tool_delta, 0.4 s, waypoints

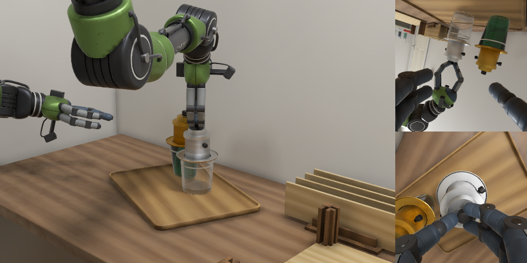R 1 356 1293, 0 100 0, -7 0 -100, 5, tips 0 -12 145, 12 12 146, -12 9 147. L -229 371 1355, 97 17 -18, 15 16 98, 68, tips 0 43 146, 12 -42 147, -12 -42 147. Base. Camera 532, 0 28 96, 100 -1 0

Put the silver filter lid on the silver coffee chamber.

R500500502500500500502t500498500i500502500m500502500 L500500500500500500501t500501500i500500500m500500500 B500500500
